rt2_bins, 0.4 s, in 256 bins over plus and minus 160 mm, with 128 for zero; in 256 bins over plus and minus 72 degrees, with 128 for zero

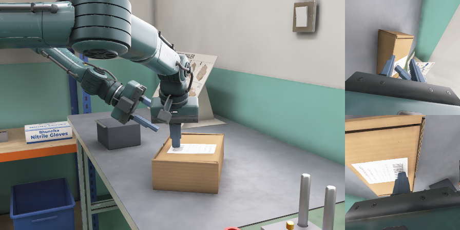R 580 -221 86, 24 27 -93, -77 64 -1, 0. L 596 -123 122, 58 -65 -50, 34 -37 87, 40. Base. Camera 40 -926 358, 59 78 -22, 80 -60 -1

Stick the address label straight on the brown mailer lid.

0 128 127 148 128 128 129 220 128 128 128 128 128 128 163 128 128 128
